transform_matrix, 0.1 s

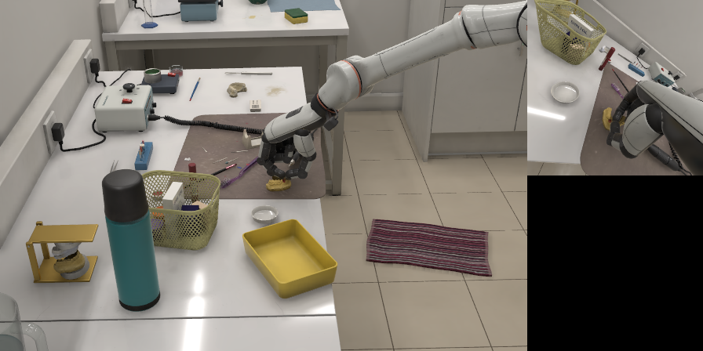R 830 -350 23, 2 -1 -100, 96 -29 2, 0, tips 24 56 154, 26 76 156, 10 62 95, -14 59 85, -30 57 77. Camera 867 1043 851, 1 -86 -51, -100 0 -2
matrix: 0.291 0.957 0.018 0.830 0.957 -0.291 -0.006 -0.350 -0.001 0.019 -1.000 0.023; gripper: 0.000; thumb: 0.024 0.056 0.154; index: 0.026 0.076 0.156; middle: 0.010 0.062 0.095; ring: -0.014 0.059 0.085; little: -0.030 0.057 0.077

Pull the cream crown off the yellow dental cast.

matrix: 0.291 0.953 0.089 0.831 0.957 -0.289 -0.027 -0.350 0.000 0.093 -0.996 0.023; thumb: 0.025 0.058 0.153; index: 0.027 0.074 0.156; middle: 0.009 0.062 0.095; ring: -0.014 0.059 0.084
